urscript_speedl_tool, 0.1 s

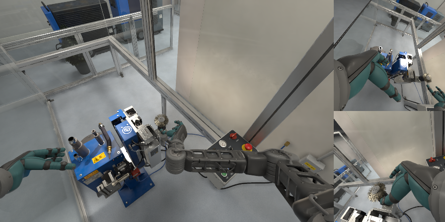R 13 609 414, -50 50 70, 81 1 58, 48, tips 15 4 124, 16 90 125, 6 44 75, -10 40 66. L -301 430 178, 67 64 38, 72 -42 -56, 96, tips 15 12 123, 21 -106 124, 4 -106 125, -13 -107 122. Base. Head -36 50. Camera 820, 0 76 64, 100 0 0

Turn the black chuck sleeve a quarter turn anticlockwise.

speedl(in_tool([-0.089, -0.023, 0.114, -0.39, 0.57, 0.23]), a=5) # right
rq_move(159) # right
set_thumb([0.000, 0.000, 0.000]) # right
set_index([0.000, 0.000, 0.000]) # right
set_middle([0.000, 0.004, -0.012]) # right
set_ring([0.000, 0.000, 0.000]) # right
speedl(in_tool([0.000, 0.000, 0.000, 0.00, 0.00, 0.00]), a=5) # left
rq_move(0) # left
set_thumb([0.000, 0.000, 0.000]) # left
set_index([0.000, 0.000, 0.000]) # left
set_middle([0.000, 0.000, 0.000]) # left
set_ring([0.000, 0.000, 0.000]) # left
set_base([0.000, 0.000, 0.00])
set_head([0.00, 0.00])
